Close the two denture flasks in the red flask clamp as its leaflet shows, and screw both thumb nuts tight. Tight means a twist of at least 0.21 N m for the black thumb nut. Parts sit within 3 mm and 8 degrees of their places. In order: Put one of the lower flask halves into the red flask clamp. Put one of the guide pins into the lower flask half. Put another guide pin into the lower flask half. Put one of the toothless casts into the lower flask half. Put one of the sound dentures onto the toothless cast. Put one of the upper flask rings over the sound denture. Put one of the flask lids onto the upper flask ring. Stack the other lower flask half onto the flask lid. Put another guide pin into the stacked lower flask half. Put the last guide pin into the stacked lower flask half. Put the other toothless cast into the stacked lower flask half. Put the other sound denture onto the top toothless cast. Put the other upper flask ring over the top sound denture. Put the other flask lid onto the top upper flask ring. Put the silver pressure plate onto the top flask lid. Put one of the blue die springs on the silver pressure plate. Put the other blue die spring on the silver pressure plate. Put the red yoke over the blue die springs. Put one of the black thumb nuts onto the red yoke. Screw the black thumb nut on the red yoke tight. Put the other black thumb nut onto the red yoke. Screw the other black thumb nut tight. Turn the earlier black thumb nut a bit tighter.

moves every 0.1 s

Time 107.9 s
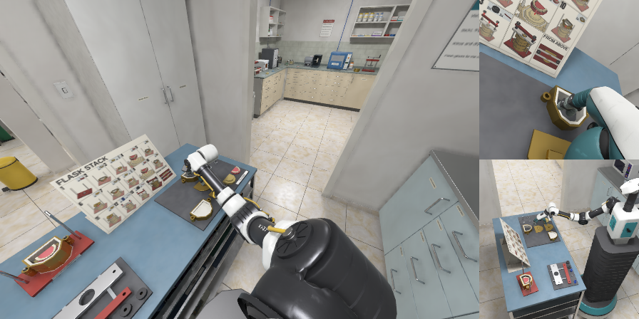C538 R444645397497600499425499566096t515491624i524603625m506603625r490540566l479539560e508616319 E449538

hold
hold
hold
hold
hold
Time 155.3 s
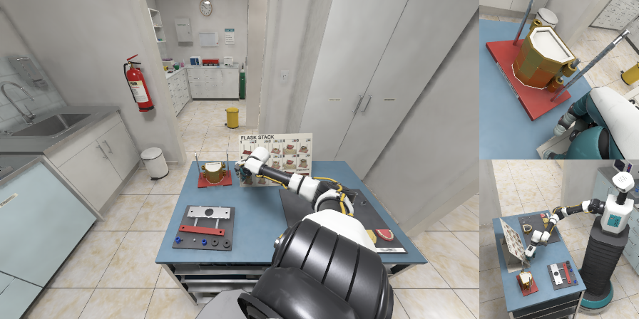C538 R502651405494600496442500581010t515529624i515564625m506543574r490540566l478539560e567595323 E449538

R514499512
hold
hold
R500498499
hold
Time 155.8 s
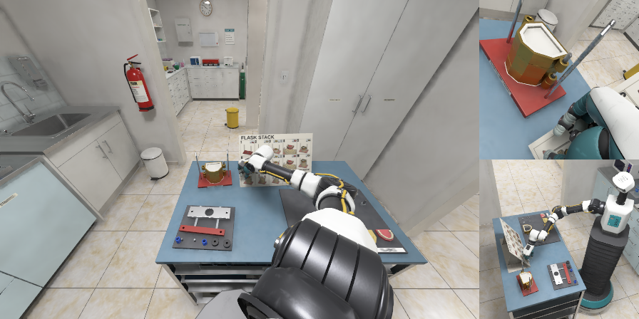C538 R504651407493600495442500581010t515529624i515564625m506543574r490540566l478539560e568592325 E449538

hold
R500499499
hold
R500499499
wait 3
B499498494
B498495483
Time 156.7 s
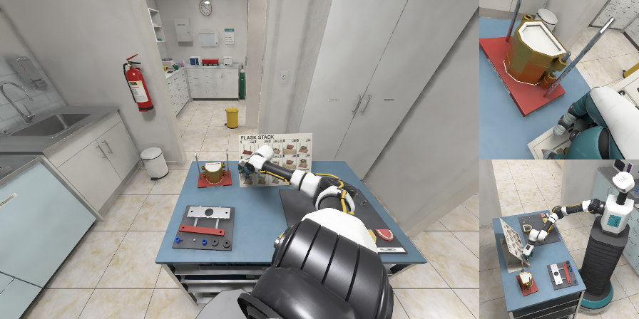C538 R505652408493600495442500581010t515529624i515564625m506543574r490540566l478539560e569592325 E449538

B497491470
R501499499 B495487459
B494484449
B493482440
B492480433
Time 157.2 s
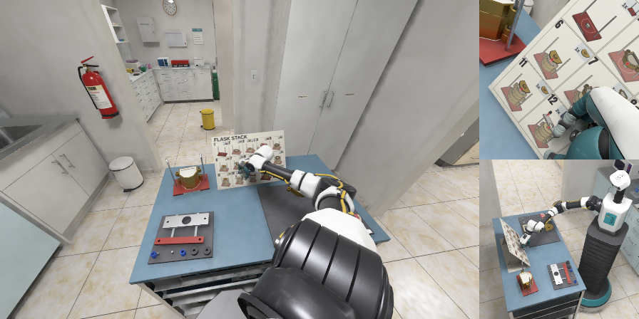C538 R505652408493600495442500581010t515529624i515564625m506543574r490540566l478539560e568592324 E449538

B491478428
B490478425
B490478423
B491477425
B491478428
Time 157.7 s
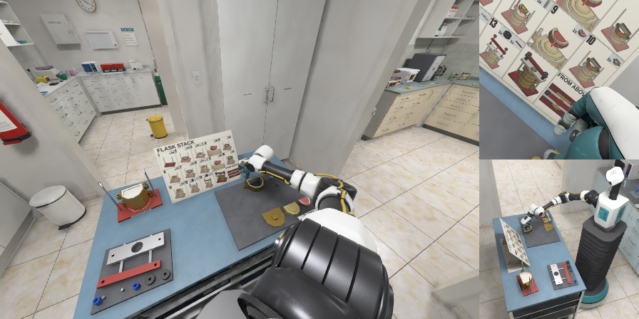C538 R504652408493600495442500581010t515529624i515564625m506543574r490540566l478539560e568592324 E449538

B492480433
B493482440
B494485449
B495488459
B496491470
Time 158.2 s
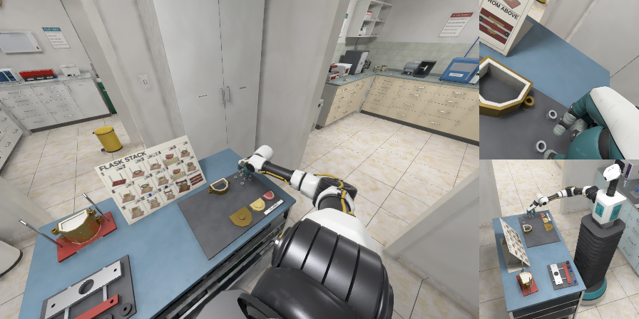C538 R504652407493600495442500581010t515529624i515564625m506543574r490540566l478539560e569592323 E449538

B498494482
hold
hold
hold
hold
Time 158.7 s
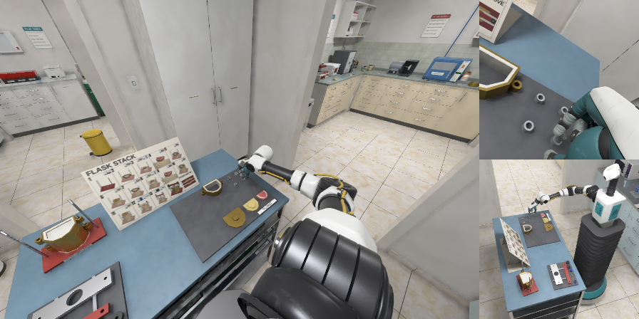C538 R504652407493600495442500581010t515529624i515564625m506543574r490540566l478539560e568592324 E449538

hold
R502498511
R503497523
R501497527
R500497523
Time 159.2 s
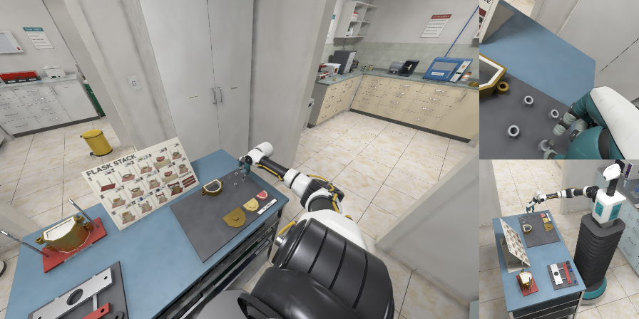C538 R505651414493600495442500581010t515529624i515564625m506543574r490540566l478539560e559597327 E449538

R500498513
hold
hold
hold
hold
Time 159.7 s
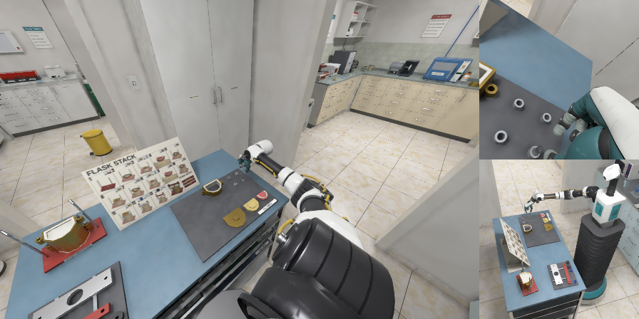C538 R505651419493600495442500581010t515529624i515564625m506543574r490540566l478539560e555598328 E449538

hold
R499513499
R499527499
R498529499
R499520499
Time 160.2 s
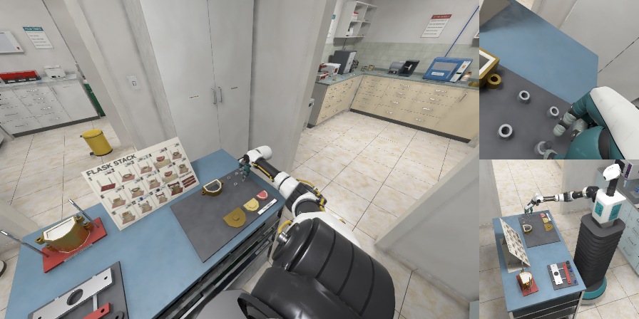C538 R505660420493600495442500581010t515529624i515564625m506543574r490540566l478539560e550603327 E449538

R500510498
R500502498
hold
hold
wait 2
R500497499
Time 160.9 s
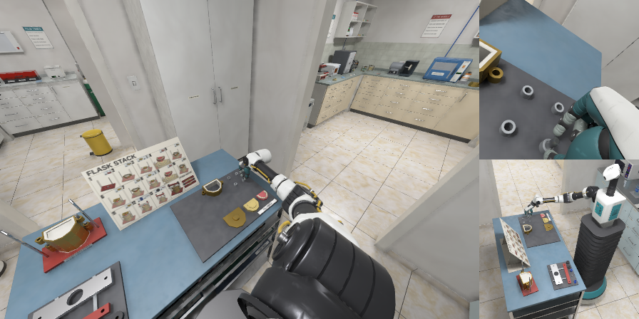C538 R505664419493600495442500581010t515529624i515564625m506543574r490540566l478539560e548604327 E449538

hold
R500497498
hold
hold
hold
Rt500504500i500495500
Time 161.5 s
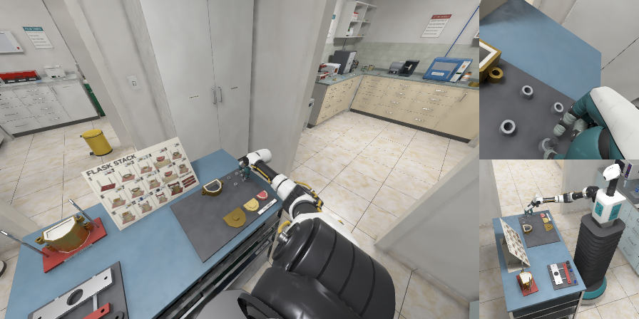C538 R505663419493600495442500581009t515529624i515564625m506543574r490540566l478539560e549604327 E449538

hold
Rt500504500i500495500
Rt500504500i501495500
Rt500504500i501495500
Rt500504500i501494500
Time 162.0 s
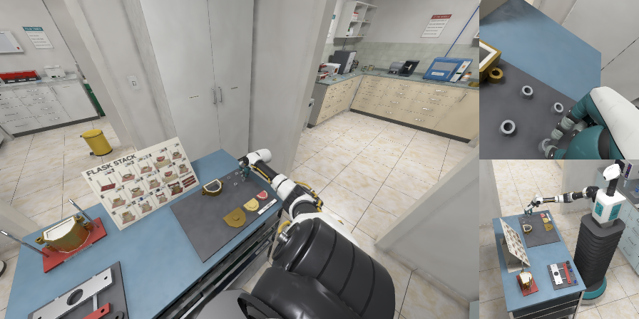C538 R505663419493600495442500581001t515535625i516557626m506543574r490540566l478539560e549604327 E449538

Rt500502499i500496498
Rt501506498i501492497m500500498r500500499l501500498
Rt501511496i502489495m500500497r500500497
Rm500500497l501500497
Rt501512496i502489496m500500497r500500497
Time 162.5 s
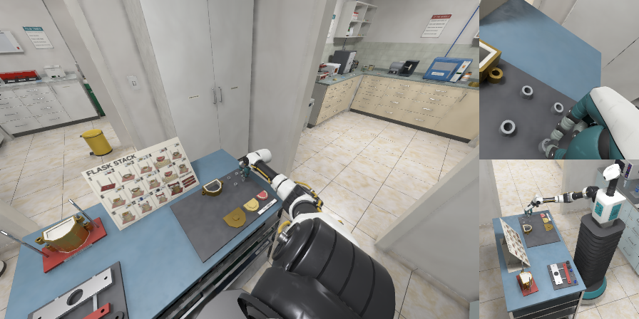C538 R505663419493600495442500581000t515536624i516556625m506544571r490540563l479539557e549604327 E449538

Rm500500497r500500497l500500497
Rm500500497r500500497
Rm500500497r500500497l500500498
R500495499m500500497r500501497l500501498
R500491499
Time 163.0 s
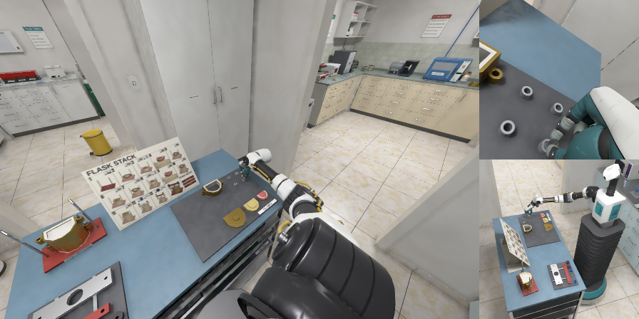C538 R505663420493600495442500581000t514536624i516556625m506544566r490540558l479540553e549604327 E449538

R500488498t502510497m500500497r500501498l500501498
R500487498
R498481497
R494471494500502500500t503511497m500501498r499501499l500501499
R487462489500505500500
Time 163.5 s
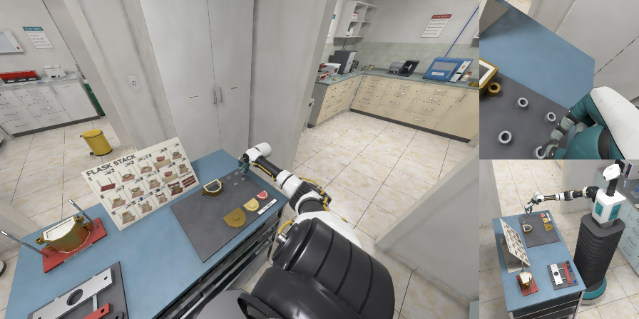C538 R504654419493600495443500582000t515536624i516556625m506544564r490541557l478541552e554600327 E449538

R480455483500509500500
R478457481500510500500r500502499
R480464483500509500500
R486476489500506500500
R493489495
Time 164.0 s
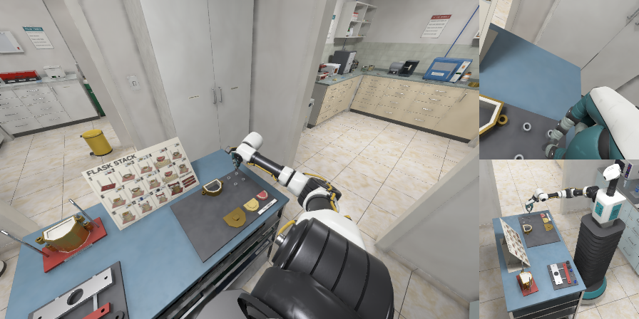C538 R495635411492600497456499590000t515536624i516556625m506545563r490543556l478542551e560596328 E449538

hold
hold
R500498499
B500501502
B501504509
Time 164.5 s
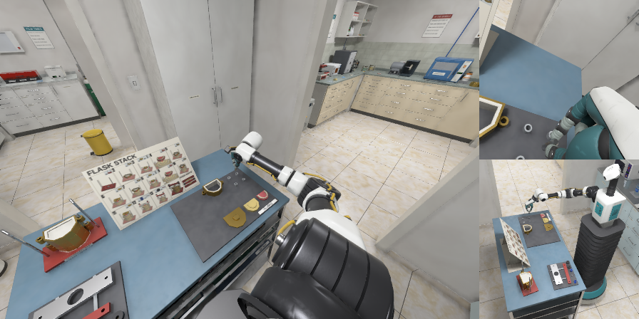C538 R494635411492600496456500590000t515536624i516556625m506545563r490543556l478542551e559596327 E449538

B503508520
R498498498500500500500 B504512531
R497498499 B505515541
B506519550
B506523559
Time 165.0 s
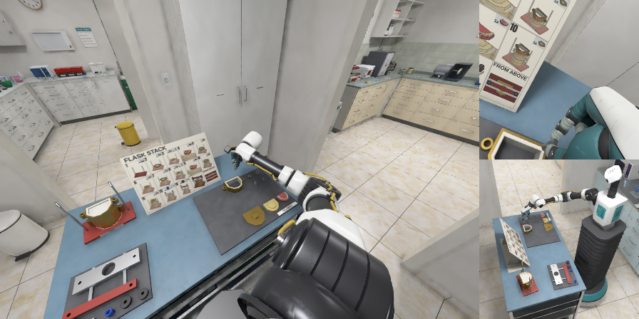C538 R494635411492600496456500590000t515536624i516556625m506545563r490543556l478542551e562596326 E449538

B507525565
B508527570
B508529575
B508530578
B508530579
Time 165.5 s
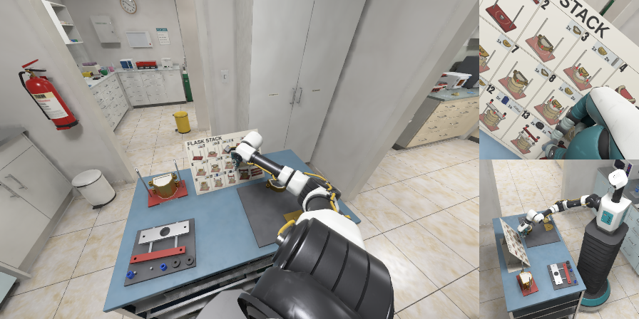C538 R494635411492600496456500590000t515536624i516556625m506545563r490543556l478542551e564596326 E449538

B508530579
B508530577
B507528573
B507527569
B507524562
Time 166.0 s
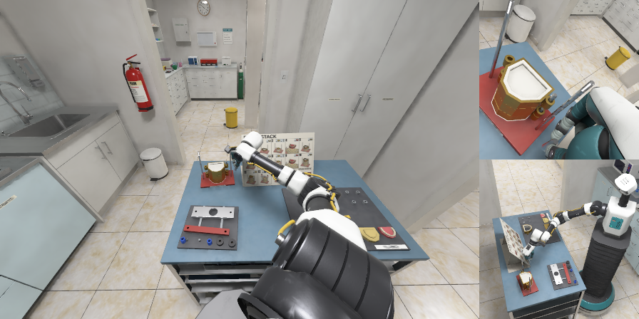C538 R495635411492600496456500590000t515536624i516556625m506545563r490543556l478542551e563596327 E449538

B506521555
B505517547
B504514538
B503510527
B502507517
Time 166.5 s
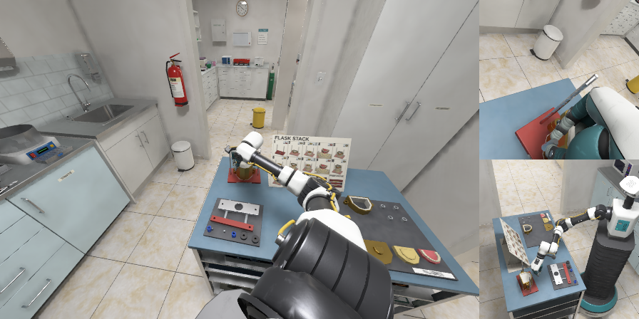C538 R495635411492600496456500590000t515536624i516556625m506545563r490543556l478542551e561596328 E449538

hold
hold
hold
hold
hold
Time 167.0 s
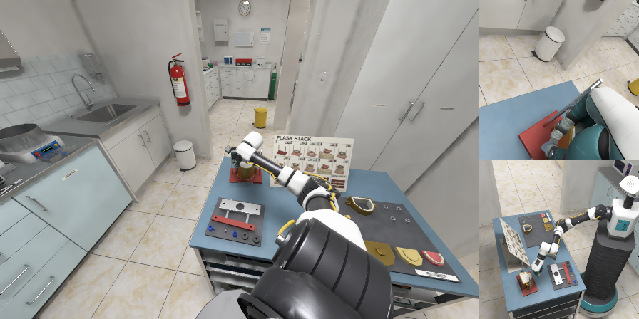C538 R494635411492600496456500590000t515536624i516556625m506545563r490543556l478542551e559596327 E449538

R500497499
R506493507
R512489515499500500500
R510491520
R505497522499500500500
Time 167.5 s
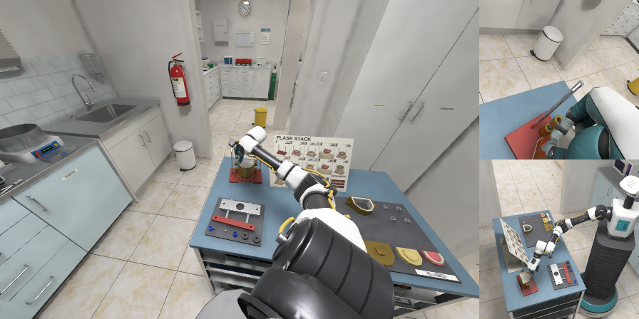C538 R498632418492600495456501590000t515536624i516556625m506545563r490543556l478542551e557594330 E449538

R497504528
R492508534
R489510533
R489508528
R493504516
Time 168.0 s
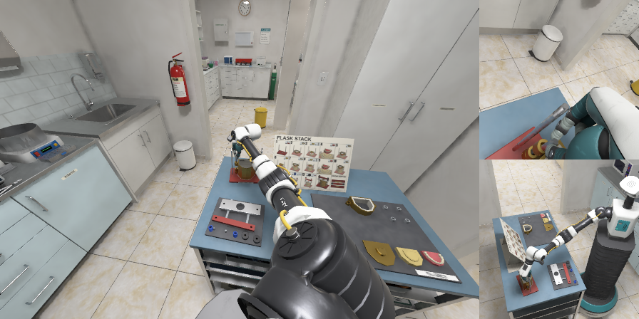C538 R494637434491599494456502590000t515536624i516556625m506545563r490543556l478542551e530595337 E449538

R498500505
hold
hold
hold
hold
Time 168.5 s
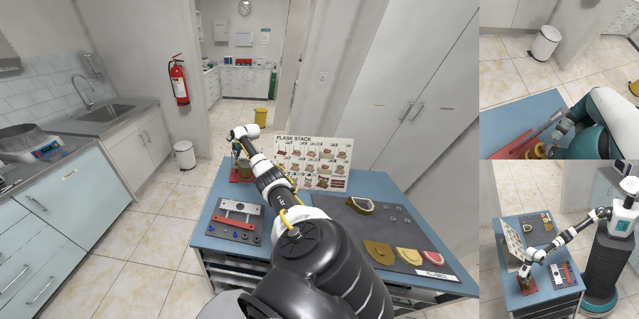C538 R494637436492600495456501590000t515536624i516556625m506545563r490543556l478542551e526594338 E449538

R499498497
R499498497
hold
hold
R501502498499500500500t503511496i501489496
R502507498
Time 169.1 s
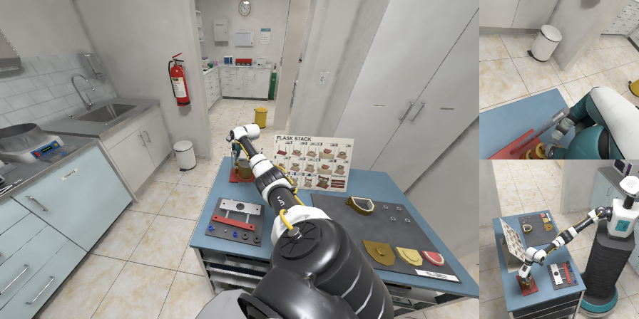C538 R494638435492600494456502590000t516536624i516556625m506545563r490543556l478542551e526594338 E449538

R501507498
R501505497
R500501497
hold
hold
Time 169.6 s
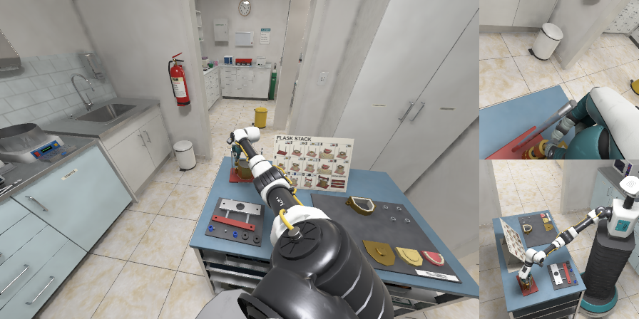C538 R495641435492599494456502590000t516536624i516556625m506545563r490543556l478542551e525594338 E449538

hold
hold
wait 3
R501503497
R501508497
R500506497
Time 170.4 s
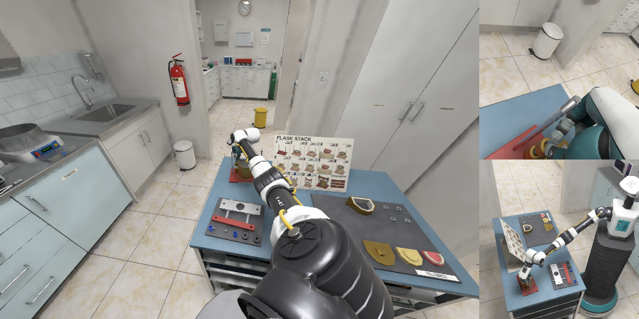C538 R495643435492599494456502590000t516536624i516556625m506545563r490543556l478542551e525594338 E449538

hold
Rt501510497
hold
Rt500508498i501491497
Rt500503499i500497499
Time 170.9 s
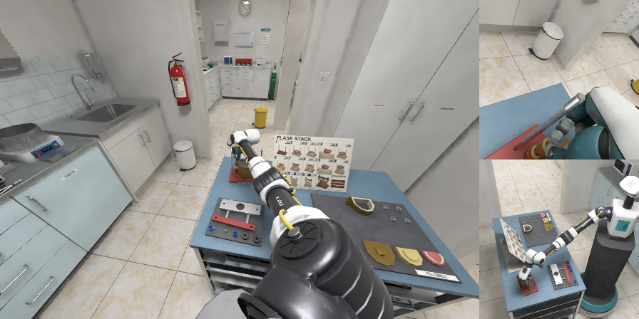C538 R495644435492600494456502590000t516536624i516556626m506545563r490543556l478542551e525594338 E449538

Rt501499500i500501500
Rt501497500i500503500
Rt500495500i499505500
Rt499494500i499507500m500499505r500498504l501498502
Rt499497500i499505500m500499504l501498505
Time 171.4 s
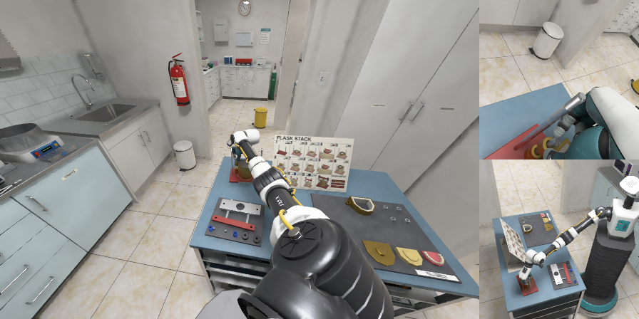C538 R495644435492599494456502590009t516530624i515563626m506544565r490542558l479540552e525594338 E449538

Ri500502500m500499507r500498507l501498505
R500495497r500500504l500499502
R500485497m500501504r500500504l500500502
R501475497m500501503l500500502
R503474494m500500502r500500502
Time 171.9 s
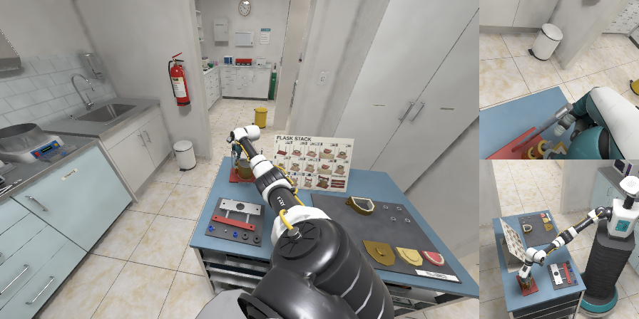C538 R495638435492600494456502590010t515530624i515564626m506544572r490541564l479539558e527594338 E449538

R505481489m500500502r500500502l500500502
R509495481500499500500m500500502
R512507473500498500500r500499501
R515516466501495499500
R516520463502493498500
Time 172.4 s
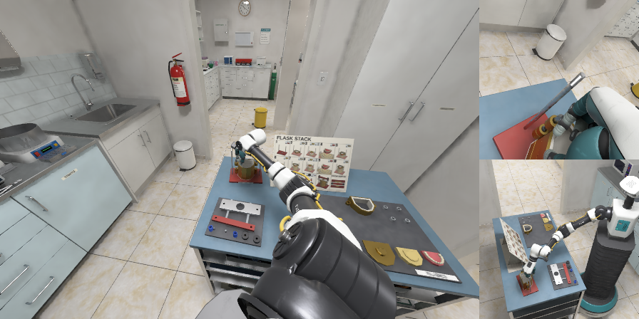C538 R501640422494600495452502587009t515530624i515564626m506544574r490540566l478539559e547598331 E449538

R514518466501493498500
R510514473501493499500
R505507484
hold
hold
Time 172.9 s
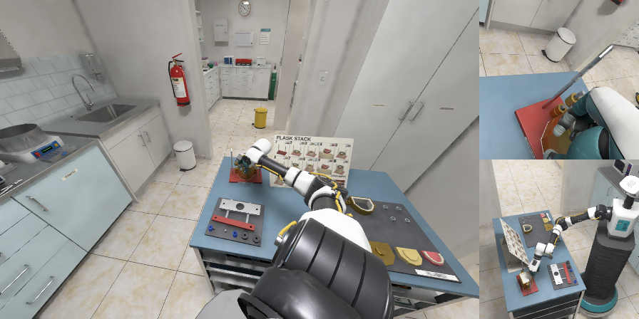C538 R504646413496600496445501584009t515530624i515564626m506544574r490540566l478539559e563594327 E449538

hold
R500499499
hold
R500499499
hold
hold
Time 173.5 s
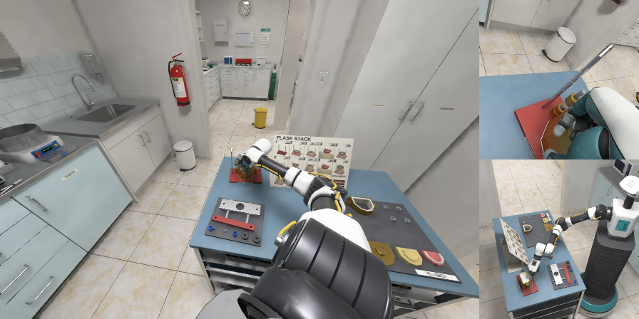C538 R504646413496600496445501584009t515530624i515564626m506544574r490540566l478539559e563594327 E449538

hold
B500500498
R500499499 B498500492
B496500481
B494500470
B492500461
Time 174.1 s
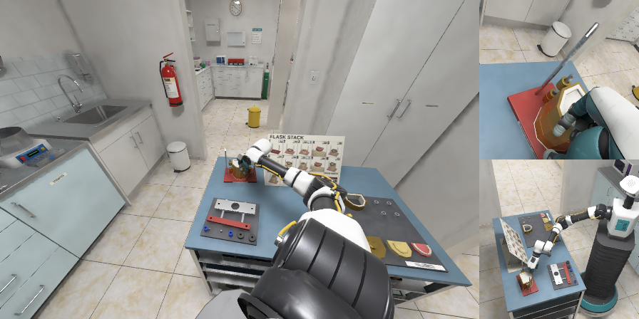C538 R505647413496600496445501584009t515530624i515564626m506544574r490540566l478539559e565594325 E449538

B490499451
B489499442
B487500436
B486500431
B485500425
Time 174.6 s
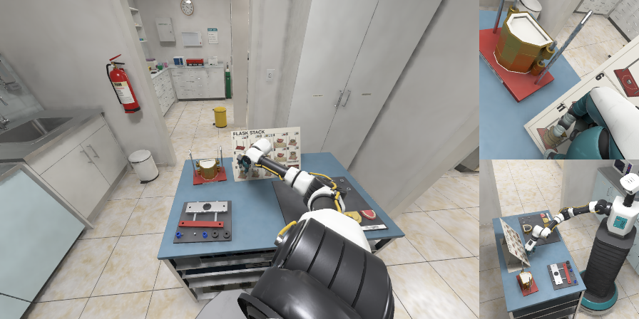C538 R504647413496600496445501584009t515530624i515564626m506544574r490540566l478539559e563594326 E449538

B484500422
B484500421
B484500421
B485501422
B485501425
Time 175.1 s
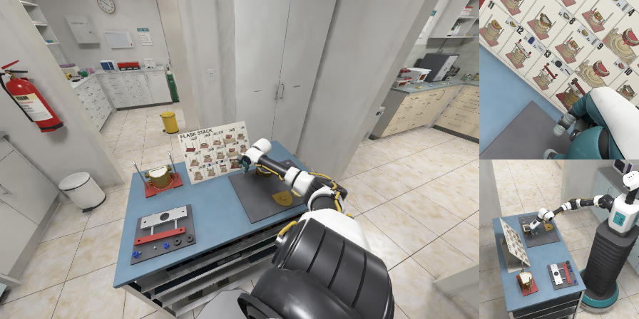C538 R504647413496600496445501584009t515530624i515564626m506544574r490540566l478539559e562594326 E449538

B486500431
B487499435
B489500442
B490500450
R498498499 B492500461
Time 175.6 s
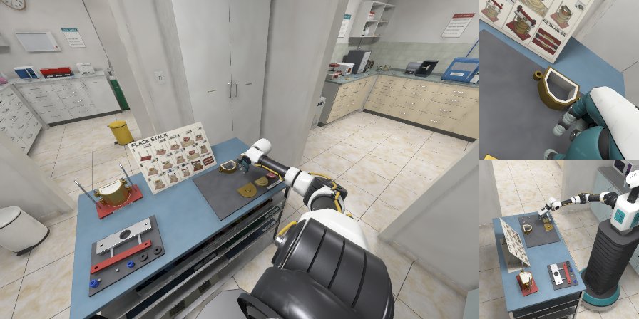C538 R504646414496600496445501584009t515530624i515564626m506544574r490540566l478539559e562594327 E449538

B494500470
B496500480
B498500491
hold
hold
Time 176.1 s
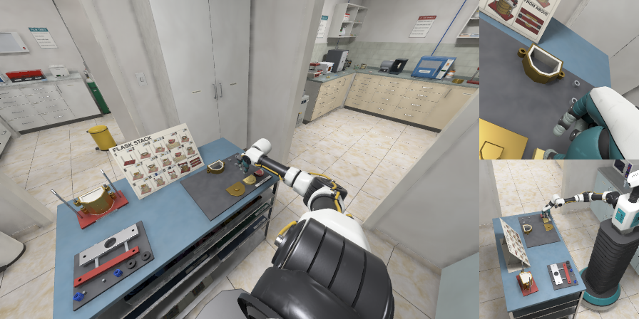C538 R504646414496600496445501584009t515530624i515564626m506544574r490540566l478539559e562594327 E449538

Ri500501500 B500500500
Rt499493502i500510502m499501506
Rt499478503i502523502m498507528
Rt500469501i505532500m498532546
Rt501468497i507527497m500553540
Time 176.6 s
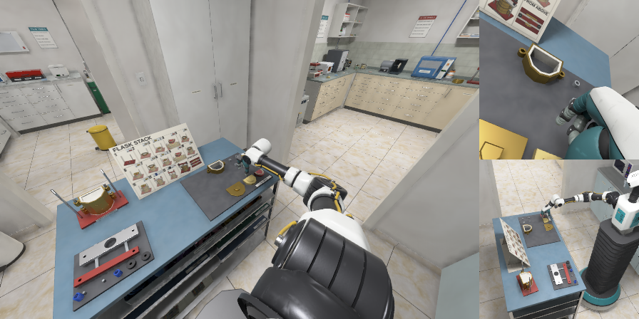C538 R504646414496600496445501584045t514510627i517587628m504552605r490540566l478539559e563594327 E449538

Rt501478496i506519496m501548520
Rm502531504
Rm501514500
Rm501507500
R502500499500499500500t500509501i500486501m501488500
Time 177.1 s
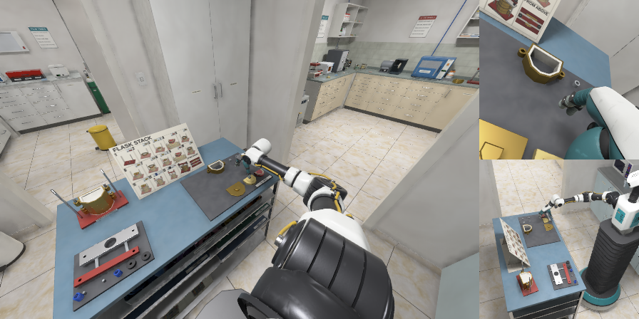C538 R504646414496600496445501584096t515488623i523606624m506605625r490540566l478539559e563594327 E449538

R507504501501497499500t500511501i500484501m500488500
R512507503501496499500t499513501m500488500
R514509504501496499500t499505500
R513511504502496499500m500499500
R513515504502495498500t500505501i500497501m500497500r500500499
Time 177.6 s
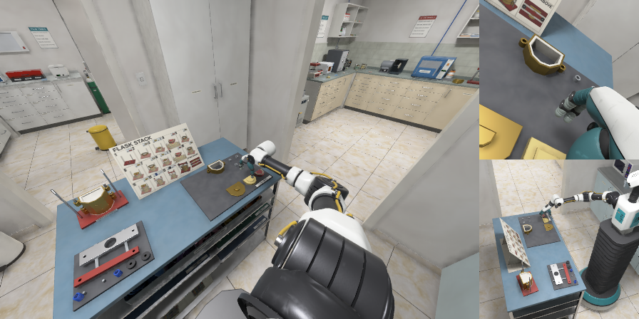C538 R510651416498600498440500580075t515501624i523590625m506591625r490540566l478539559e563594326 E449538

R512517504501495498500t500502500i500499500m500499500r499500500
R510517503501496499500t501506500i500497500m500497500r500500499l501500499
R508518502t501506500i500497500m500497500r500500497l501500497
R505520501501499499500t500499500i500502500m500501500r500500501l500500501
R503520499501499499500
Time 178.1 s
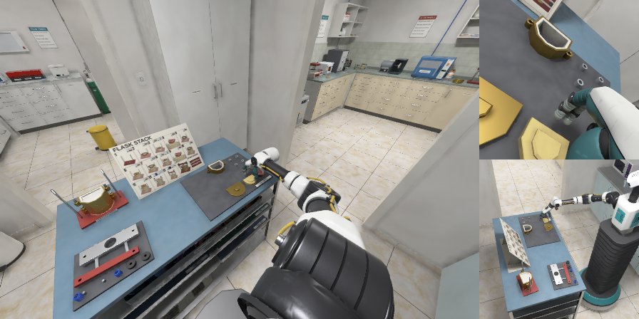C538 R516662418500600499435501576065t515508625i523587625m506588625r490540564l479539558e558599326 E449538

R501518498r500500502l500500502
R500513499
R499505499
hold
hold
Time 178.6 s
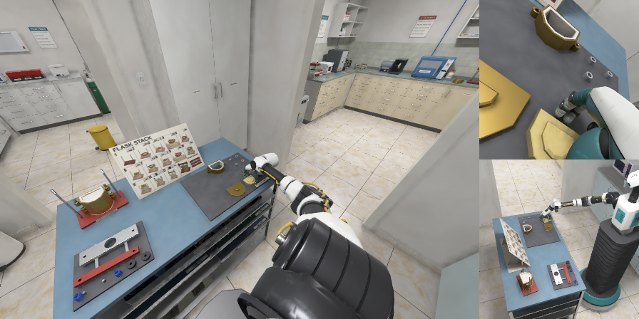C538 R516669418500600500435500576071t515504625i523590625m506590625r490540566l479539560e555602325 E449538

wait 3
R499497499
hold
hold
R500497498
hold
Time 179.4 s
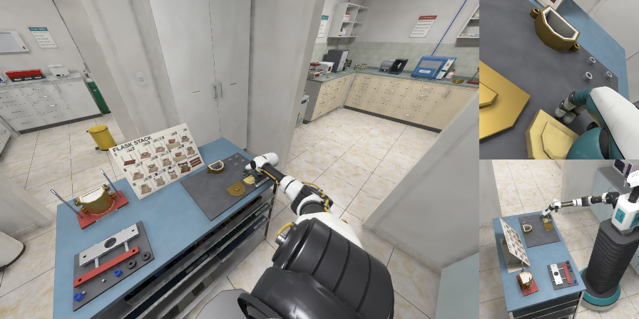C538 R516668418500600500435500576071t515504625i523590625m506590625r490540566l479539560e555602325 E449538

Rt500503500i500495500m500495500
hold
Rt500503500i500495500m500495500
Rt500503500i500495500m500495500
Rt500503500i500495500m500495500
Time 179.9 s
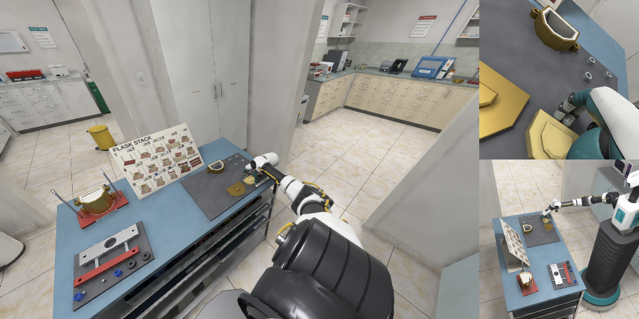C538 R516668418500600500435500576062t515507625i523584625m506584625r490540566l479539560e555602325 E449538

Rt500503500i500495500m500495500
Rt500501500i500499500m500499500
Rt500510500i500496500m500496499r500501498l500500499
Rt501519498i500492499m500493498r500500497l501500497
Rt501523498i499490499m500490498r500500497
Ri499490499r500500497l501501497
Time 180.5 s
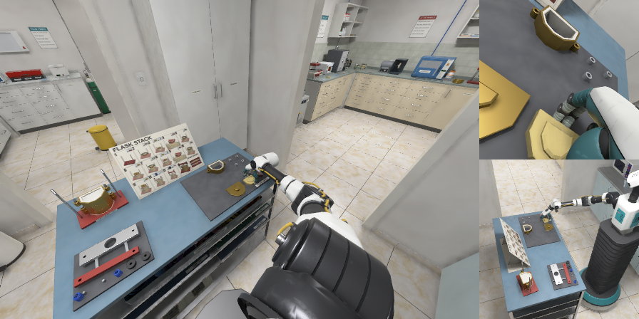C538 R516668418500600500435500576057t515509625i524581625m506581625r490540564l479539558e555602325 E449538

Rt501523497i499487499m500488498r500500497
Rr500500497l500500498
Rr500500497l500500498
hold
Rr500501497l500501498
